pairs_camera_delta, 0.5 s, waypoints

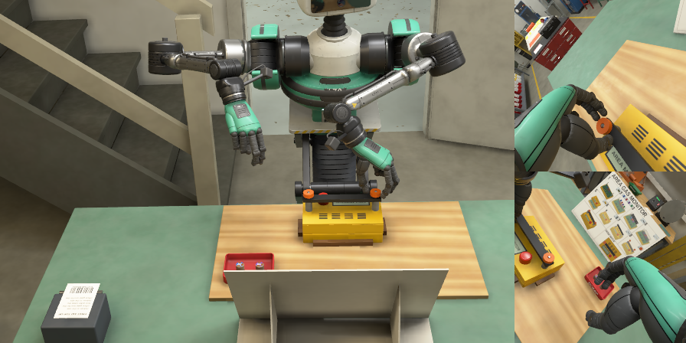R -11 -41 1817, 7 86 51, 37 45 -81, 44, tips 15 17 124, 24 76 126, 6 76 125, -10 40 66, -21 39 60. L 295 47 1828, 6 84 53, -92 -16 35, 31, tips 15 -24 124, 24 -69 125, 6 -70 125, -10 -41 65, -21 -39 59. Base. Camera 1151, -6 -85 -53

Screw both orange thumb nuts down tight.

R: position x=+0 y=-1 z=+1 rotation rx=+0.2 ry=+0.2 rz=+0.1 grip=+1 thumb thumb_x=+0 thumb_y=+0 thumb_z=+0 index index_x=+1 index_y=+0 index_z=+0 middle middle_x=+0 middle_y=+0 middle_z=+0 ring ring_x=+0 ring_y=+0 ring_z=+0 little little_x=+0 little_y=+0 little_z=+0 | L: position x=+0 y=-1 z=+0 grip=+1 thumb thumb_x=+0 thumb_y=+0 thumb_z=+0 index index_x=+0 index_y=+0 index_z=+0 middle middle_x=+0 middle_y=+0 middle_z=+0 ring ring_x=+0 ring_y=+0 ring_z=+0 little little_x=+1 little_y=+0 little_z=-1 | base forward=+0 left=+0 turn_left=+0.0
